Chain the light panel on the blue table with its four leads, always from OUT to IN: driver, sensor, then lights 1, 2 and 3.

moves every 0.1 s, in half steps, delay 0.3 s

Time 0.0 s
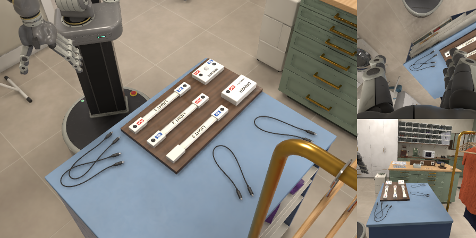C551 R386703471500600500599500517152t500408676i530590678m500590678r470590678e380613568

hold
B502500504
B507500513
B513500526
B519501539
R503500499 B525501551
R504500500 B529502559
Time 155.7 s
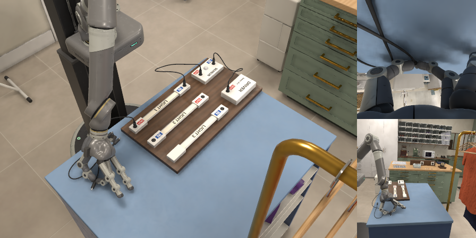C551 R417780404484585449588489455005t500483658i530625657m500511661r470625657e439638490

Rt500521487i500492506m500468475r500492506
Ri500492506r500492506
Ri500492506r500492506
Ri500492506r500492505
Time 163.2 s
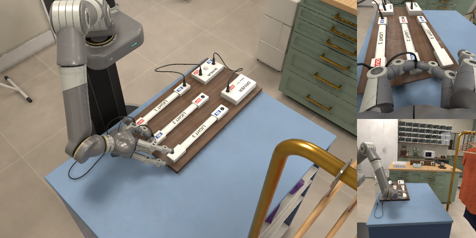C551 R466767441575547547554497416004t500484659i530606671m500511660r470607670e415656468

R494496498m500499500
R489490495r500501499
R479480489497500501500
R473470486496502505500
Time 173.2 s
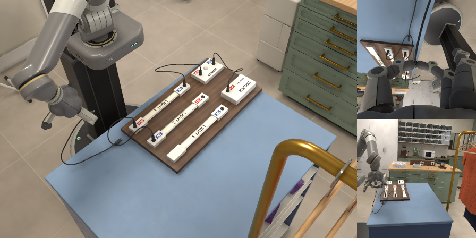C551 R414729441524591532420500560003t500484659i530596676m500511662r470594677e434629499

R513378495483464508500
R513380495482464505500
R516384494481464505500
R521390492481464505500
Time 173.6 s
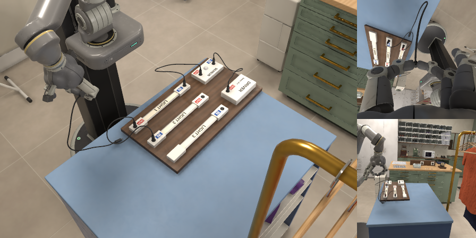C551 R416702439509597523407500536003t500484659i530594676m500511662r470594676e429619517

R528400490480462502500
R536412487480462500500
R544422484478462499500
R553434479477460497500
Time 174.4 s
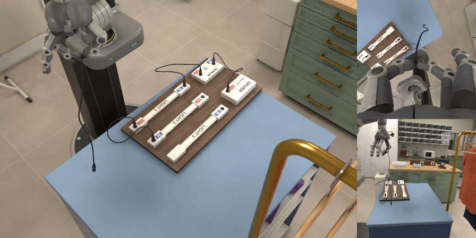C551 R430660433502600492402500479003t500484659i530594676m500511662r470594676e418613534

R591490465478458486500
R598500459478458484500
R607508459477458482500
R609514460478456480500
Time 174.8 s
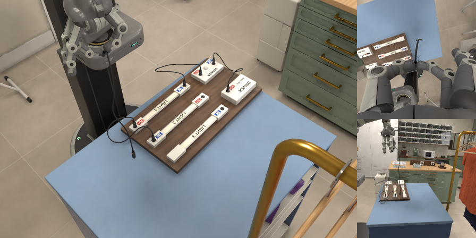C551 R445654428511597479412500453003t500484659i530594676m500511662r470594676e418613535

R608516462481456479500
R609516460482456475500
R608516462483456473500e540518458
R605518463486456472500e542524448
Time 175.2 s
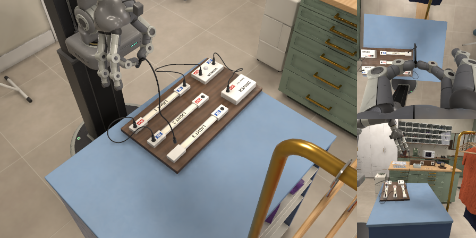C551 R469655419531591472432500426003t500484659i530594676m500511662r470594676e422614532

R602522470490458474500
R593528477491462475500
R583534490493464475500
R574540501497468477500
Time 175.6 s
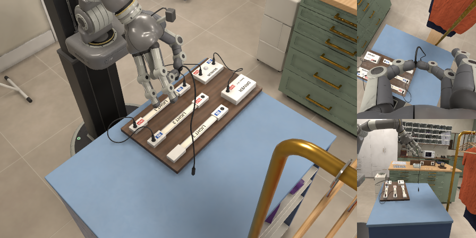C551 R496658410558578479466501406003t500484659i530594676m500511662r470594676e432619521

R565546511498472480500
R556552522499476482500
R544558534500480485500
R534562543501484487500
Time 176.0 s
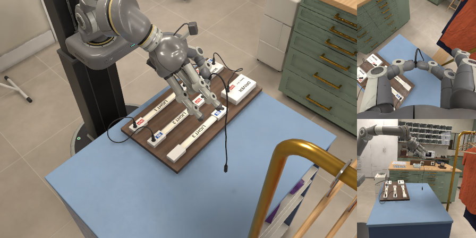C551 R515666409574567494492500400003t500484659i530594676m500511662r470594676e437625510

R523568553501488492500
R512572564501490494500
R502576575
R495580583501498498500
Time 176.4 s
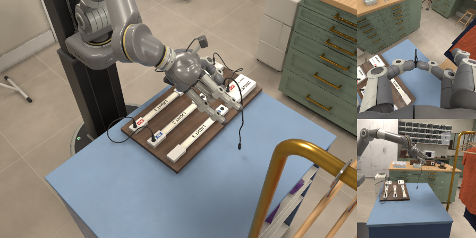C551 R524679418581559506507500400003t500484659i530594676m500511662r470594676e439627507

R491580586
R487582586
R488582588
R487580590t500520486i500500501m500469476
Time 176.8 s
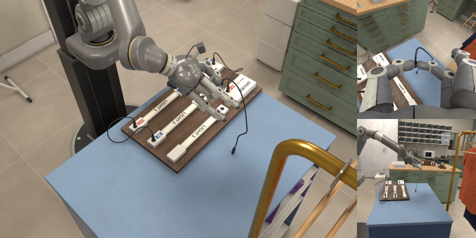C551 R525696435582556508510500401003t500484659i530594676m500511662r470594676e436622514

R485578590t500518488i500499501m500472480r500499500
R486578592
R486578592t500514490i500495502m500477484r500496502
R485578590t500511493m500482489
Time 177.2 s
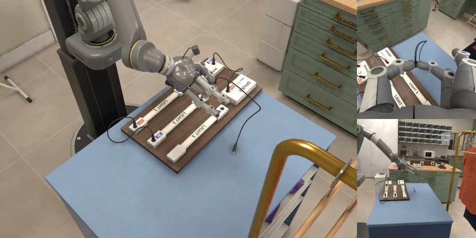C551 R522714455582556508510500401003t500484659i530595676m500511662r470594676e432618522

R485578590t500513491i500499500m500479486r500499500
R486578588t500512492m500481488
R489576582i500502499r500502499
R490572570t500513491i500502499m500479486r500502499
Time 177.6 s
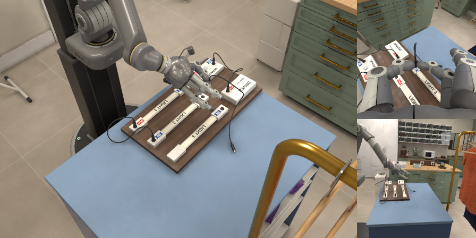C551 R518732475582557508510500401003t500484659i530591678m500511662r470591678e431617525

R491562551t500512492m500481487e542518483
R495550533t500511493m500482489r500501500e538518484
R499532517i500501500r500501500e526514485
R498518504i500501500r500501500
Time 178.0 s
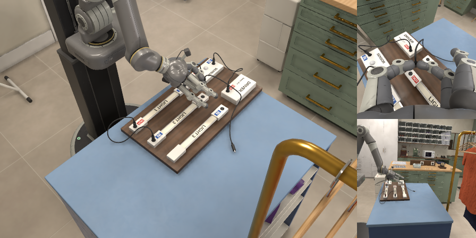C551 R516748492582557509510500401003t500484659i530592677m500511662r470593677e436619523

R497508501
R500502500
hold
hold
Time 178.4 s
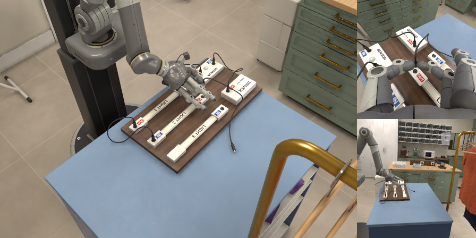C551 R515755495582557509510500401003t500484659i530594677m500511662r470594677e443623520

R497514501
R496528500499500497500
R496534500
R496534500499500497500t500512492m500481488
R497526501
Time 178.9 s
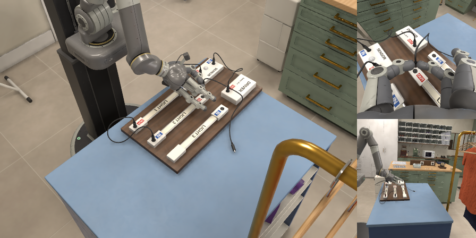C551 R515756495582557509511500401003t500484659i530594677m500511662r470594677e444624518

R501518498t500511493m500483489
R500512500
hold
R500504500t500512492m500481488
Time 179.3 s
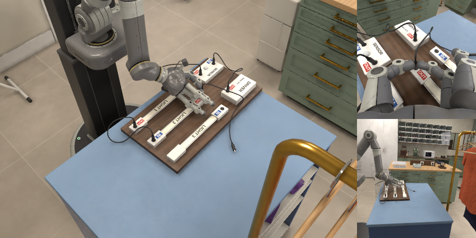C551 R514763495583555509511499401003t500484659i530594677m500511662r470594677e450629512

R500506500t500514490m500478485
R500506500t500516489i500501500m500475482
R500506500t500518488m500472480
R502506501t500520486m500469477
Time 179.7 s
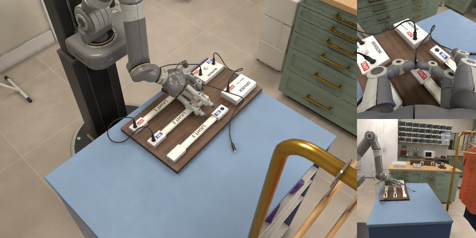C551 R514765495583555508511499401003t500484659i530594677m500511662r470594677e451630511

R502508501t500522484m500467473
R500510500i500499500
R500512500m500467474
R502514501
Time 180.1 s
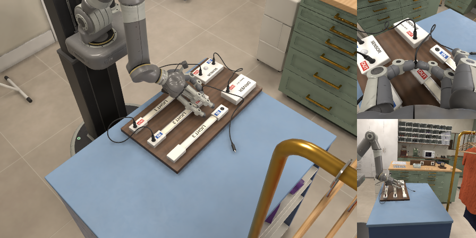C551 R514765495583555508510499401003t500484659i530595676m500511662r470594677e452631510

R500512500
R500512500
R499516502
R499516502t500521485m500466473
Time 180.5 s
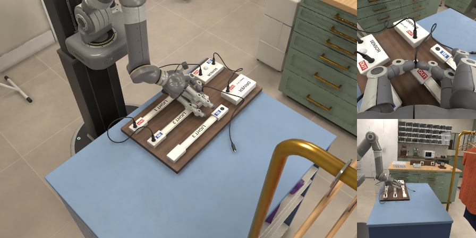C551 R514766495583555508510499401003t500484659i530594677m500511662r470594677e452632509

R501512503
hold
hold
hold
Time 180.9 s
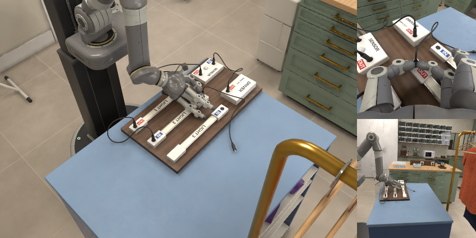C551 R514768495583555508510499401003t500484659i530594677m500511662r470594677e453633508

R500506500t500511493m500481488
R500500500t500499500m500499500
Rt500498500m500501500
Rt500497500m500503500
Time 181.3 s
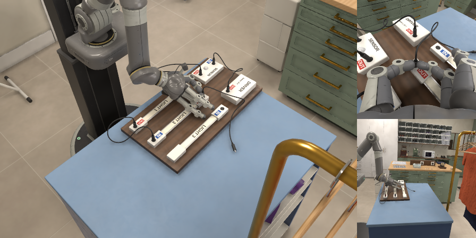C551 R514768495583555508510499401003t500484659i530594677m500511662r470594677e454633508

Rt500496500m500505500
Rt500493500i500509496m500510500r500507497
R500498500i500519490m500509499r500522487
Rt500497499i500523486m500506499r500522487
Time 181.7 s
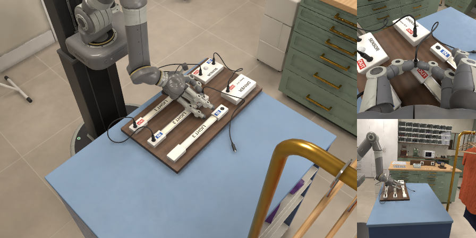C551 R514768495583555508511499401006t500482659i530594677m500511662r470594677e453633509

R494494499i500519487r500519487
R487490499i500512491r500512490
R478478495499498502500i500507494r500508493
R475464493498494504500
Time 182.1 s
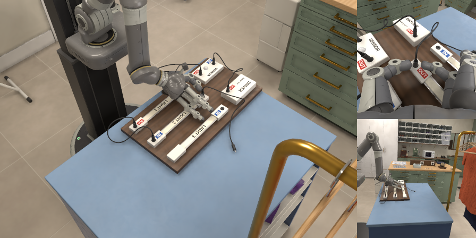C551 R514767495583555508511499401021t500476658i530611668m500521661r470611667e453632509

R479448489498486510500i500503497
R488436482497478516500i500504496
R500432474495474522500
R512432472492470525500i500505496
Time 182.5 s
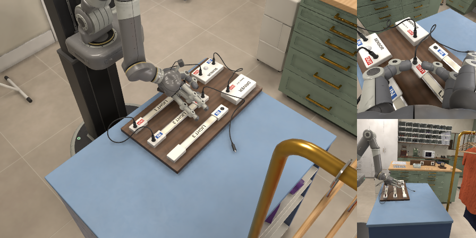C551 R509761494581557511514499401021t500477658i530621660m500521661r470623658e447628512

R520432469490468528500
R522434468487464529500i500503497r500501500
R526436465484462528500
R532444457481460529500e532506507
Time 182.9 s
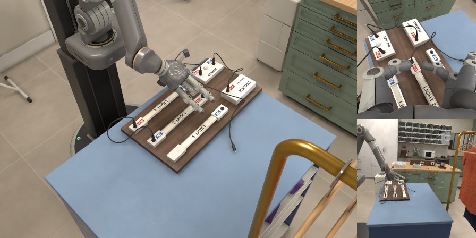C551 R510746489567570523534498406021t500476658i530623658m500521661r470624657e435619524

R540454448476458531500
R548474440474458530500
R549488436474458526500
R550496434471456522500
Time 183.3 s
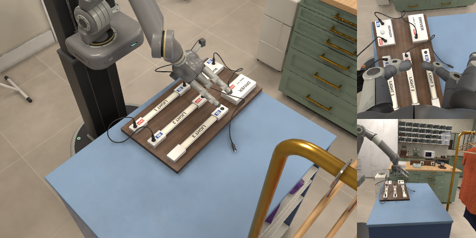C551 R514734482546584528557497418021t500476658i530625657m500521661r470625657e437618528

R551500433467456521500
R550504434464458517500
R547510437464458513500
R540526443463458510500
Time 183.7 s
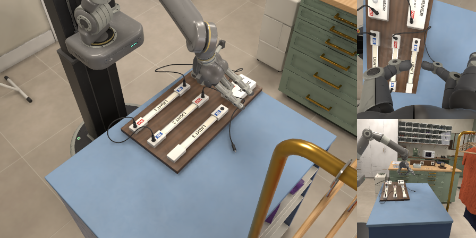C551 R525731465517597518584496445021t500476658i530625656m500521661r470625657e451625523

R537544450462458508500
R532562457461458505500
R526576465461460500500
R520586469462462497500
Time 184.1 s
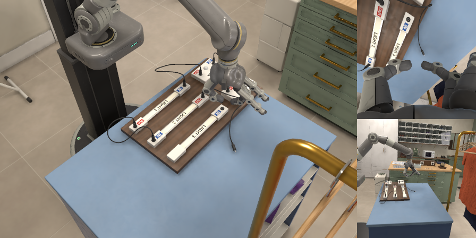C551 R534735451504600494597494476021t500476658i530625656m500521661r470625657e463633520

R517588475465464496500
R512578481474472495500
R507564488483480495500
R501544492489488495500
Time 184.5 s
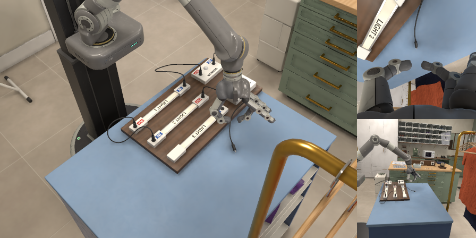C551 R540752443509594469599493508021t500476658i530625656m500521661r470625657e470638522

R498526499
R499512502
hold
hold
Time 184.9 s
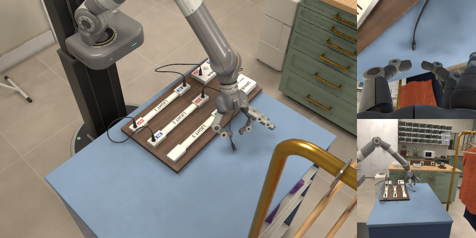C551 R542763439516590459597492522021t500476658i530625656m500521661r470625657e474642523

hold
R497512503
R496528505
R498544506
R498556506501498498500
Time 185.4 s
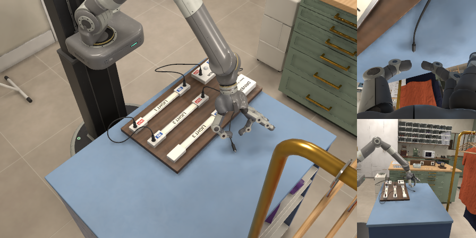C551 R542764440517590459597492522021t500476658i530625656m500521661r470625657e475642523

R498554504
R496544498500500500500
R499530497
R499518497
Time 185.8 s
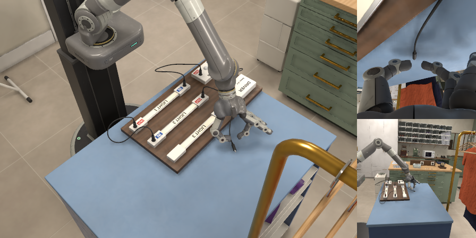C551 R542772441517590459597492522021t500476658i530625656m500521661r470625657e478646521

R501506498
Rt500500501
R500504500
Rt500503501m500495499
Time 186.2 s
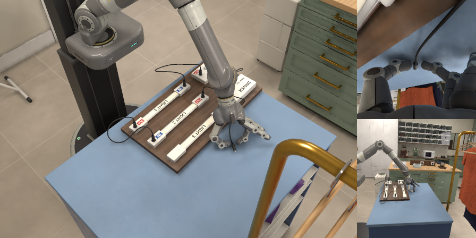C551 R542780441517590460597491522021t500477657i530625656m500521661r470625657e480650520

Rt500504501m500494499
hold
Rt500503501m500495500
Rt500503501m500495500
hold
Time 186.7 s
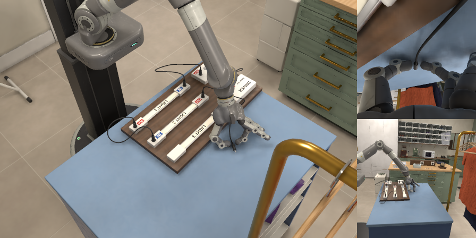C551 R541780441517590460597492522016t500479657i530625656m500518660r470625657e481650520

Rt500503500m500495500
Rt500504500m500495500
Rt500499500m500499500
Rt500501499i500497503m500496497r500498501
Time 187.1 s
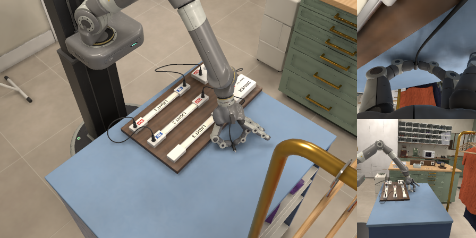C551 R541780441517590460597492522007t500482657i530625656m500512660r470625657e480650520

Rt500503499i500495504m500494497r500497502
R500504500i500495505r500496503
Rt500504499m500494497r500496504
R500506500t500505498i500496503m500493496
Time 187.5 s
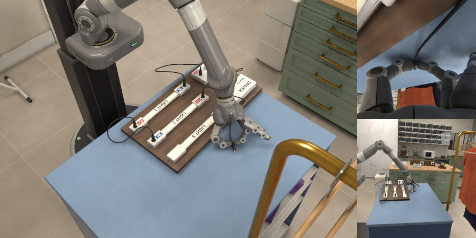C551 R542780441517590460597491522005t500483657i530625657m500511660r470624658e480650520

Ri500497502m500492496r500495504
Rr500499501
Rt500506498i500495504m500491495
Rt500506497m500490494r500499501
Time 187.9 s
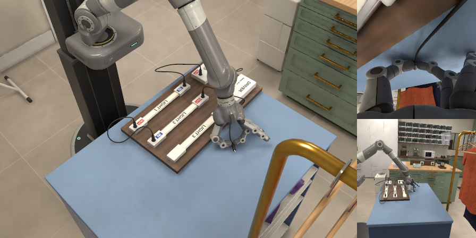C551 R542780441517590460597491522004t500483657i530620661m500511660r470620661e480650520

Rt500507497i500494504m500489494r500499500
R500508500
Rt500508496i500494504m500488493
hold
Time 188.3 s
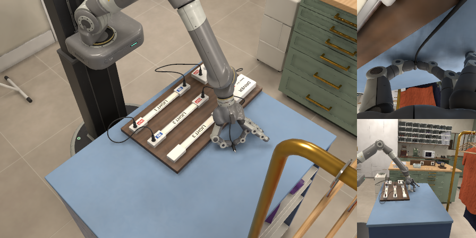C551 R542780441518590460597491522004t500483658i530619662m500511660r470619662e480650520

Rt500509496m500486492r500504497
hold
Rt500510495m500485491r500504497
hold
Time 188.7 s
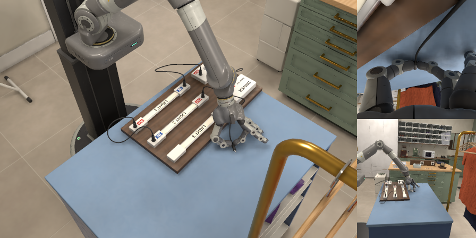C551 R542780441518590460597491522004t500483658i530617663m500511660r470613667e480650519

Ri500494504m500483490r500501499
hold
Rt500511494m500482489
hold
Rt500512493m500481487r500502498
